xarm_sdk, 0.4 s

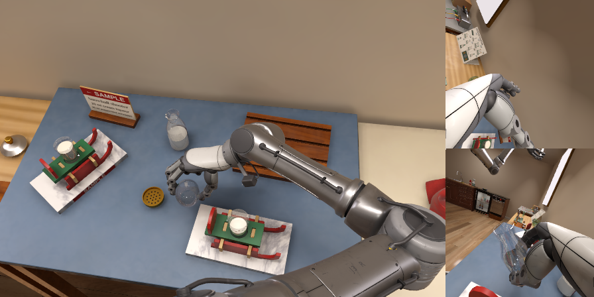R 471 -207 159, -21 37 -90, 33 90 30, 50, tips 13 17 134, 26 83 135, 7 84 135, -11 47 60. L 551 349 654, 58 -80 -17, -72 -60 35, 104, tips 9 10 133, 25 -112 135, 6 -113 135, -11 -113 131. Camera 28 -282 996, 55 -2 -83, -11 -99 -5
right.set_servo_cartesian([471.3, -206.6, 158.9, 161.9, -18.0, 165.4])
right.set_gripper_position(414)
right.move_thumb(13.1, 16.9, 133.9)
right.move_index(26.1, 83.1, 135.4)
right.move_middle(7.0, 84.0, 135.0)
right.move_ring(-10.8, 47.0, 60.0)
left.set_servo_cartesian([551.0, 348.7, 654.1, 115.2, -67.0, 12.6])
left.set_gripper_position(850)
left.move_thumb(8.8, 9.9, 133.1)
left.move_index(24.9, -112.5, 134.8)
left.move_middle(6.5, -112.5, 135.3)
left.move_ring(-11.4, -113.3, 131.3)

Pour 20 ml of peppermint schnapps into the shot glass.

right.set_servo_cartesian([495.2, -291.8, 161.7, 156.5, -1.9, 166.7])
right.set_gripper_position(294)
right.move_thumb(14.6, 40.3, 128.9)
right.move_index(24.8, 72.2, 134.2)
right.move_middle(6.7, 71.9, 132.0)
right.move_ring(-10.8, 46.4, 60.4)
left.set_servo_cartesian([551.0, 348.4, 654.1, 115.3, -67.1, 12.6])
